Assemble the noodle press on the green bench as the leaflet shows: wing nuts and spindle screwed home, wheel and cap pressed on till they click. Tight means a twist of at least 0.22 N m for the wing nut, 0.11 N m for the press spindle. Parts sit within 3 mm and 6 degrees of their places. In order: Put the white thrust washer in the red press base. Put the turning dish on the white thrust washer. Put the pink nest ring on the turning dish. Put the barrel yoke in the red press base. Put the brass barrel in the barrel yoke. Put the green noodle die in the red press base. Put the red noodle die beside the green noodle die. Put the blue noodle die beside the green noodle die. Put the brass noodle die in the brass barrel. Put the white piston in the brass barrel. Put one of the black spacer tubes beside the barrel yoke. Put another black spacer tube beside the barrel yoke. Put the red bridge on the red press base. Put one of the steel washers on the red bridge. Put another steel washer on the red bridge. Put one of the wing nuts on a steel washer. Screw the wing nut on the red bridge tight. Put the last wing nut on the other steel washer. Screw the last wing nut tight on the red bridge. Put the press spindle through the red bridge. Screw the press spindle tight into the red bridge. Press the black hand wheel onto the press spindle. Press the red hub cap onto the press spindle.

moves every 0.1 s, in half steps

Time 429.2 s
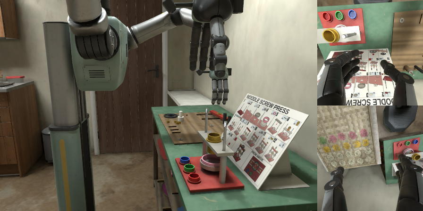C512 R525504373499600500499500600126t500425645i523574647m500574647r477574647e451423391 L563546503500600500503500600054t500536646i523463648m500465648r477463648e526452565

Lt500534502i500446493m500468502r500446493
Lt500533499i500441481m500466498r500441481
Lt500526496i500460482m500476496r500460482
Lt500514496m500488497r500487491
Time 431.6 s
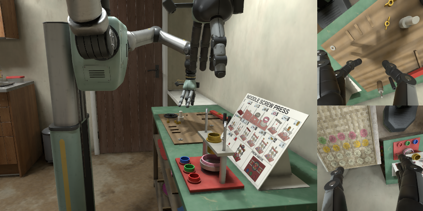C512 R525504373499600500499500600126t500425645i523574647m500574647r477574647e451423390 L546573596500600499550501587047t500538645i523400632m500473646r477399631e495470637

L476534611502518499500t500489500e436540548
L475534609500516500500t500497499i500498498m500506499r500499499e437538540
L475532606500512500500t500499500m500501500e440534533
L476530598502508499500t500497500i500497497e452528523
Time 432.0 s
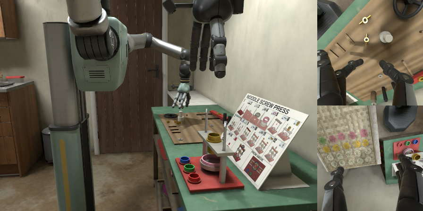C512 R525504373499600500499500600126t500425645i523574647m500574647r477574647e451423391 L541580620500600499559501581039t500532645i523401632m500476646r477399631e480479647

L480526587t500497500i500497497m500502500e459526518
L481522572500502500500t500492498i500499499m500509497r500501500e471524512
L484518555t500498500i500497497m500498500r500498498e477520510
L490510537502500499500m500496501r500496496
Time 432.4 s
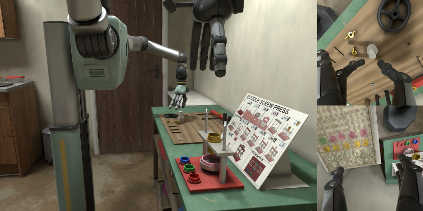C512 R525504373499600500499500600126t500425645i523574647m500574647r477574647e451422390 L538585634500600499560501580029t500527644i523401633m500480645r477402633e472484650

L494506522r500497498
L496500511r500497498
Lr500496497
L499498498r500498498
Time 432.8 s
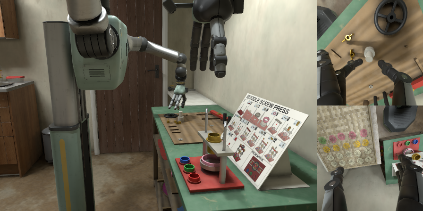C512 R525504373499600500499500600126t500425645i523574647m500574647r477574647e451422390 L537586637500600500560500580036t500528645i523401633m500475647r477399630e471484650

hold
hold
hold
L498498497
L499500496
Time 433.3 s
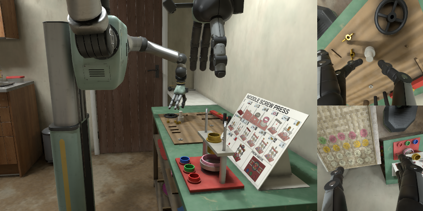C512 R525504373499600500499500600126t500425645i523574647m500574647r477574647e451422390 L537586637500600500560500580036t500528645i523401633m500475647r477398629e471484650

hold
hold
L497498500
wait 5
L500512497
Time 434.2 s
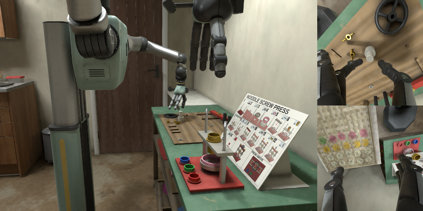C512 R525504373499600500499500600126t500425645i523574647m500574647r477574647e451422390 L537586637500600500560500580036t500528645i523401633m500475647r477398629e471484650

L504528495
L502534496
L500532497t500498500m500502500e514514495
L499524498500500500500t500495500m500505500e510514497
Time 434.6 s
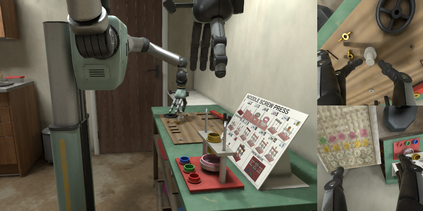C512 R525504373499600500499500600126t500425645i523574647m500574647r477574647e451423390 L538593636500600500560500580036t500528645i523401633m500475647r477398629e474486649

L497514500t500492500m500508500
Lt500489500m500510500
L498500501t500495500m500505500
Lt500495500m500505500
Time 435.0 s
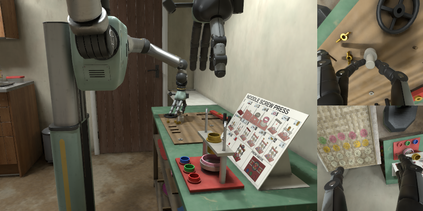C512 R525504373499600500499500600126t500425645i523574647m500574647r477574647e451423390 L538595636500600500560500580019t500519645i523401633m500483647r477398629e475487649

Lt500497499m500506498
Lt500491497i500499499m500515494r500505504
Lt500486494i500502502m500523489r500506505
Lt500485493i500505504m500524489r500506505
Lt500484493i500506504r500506505
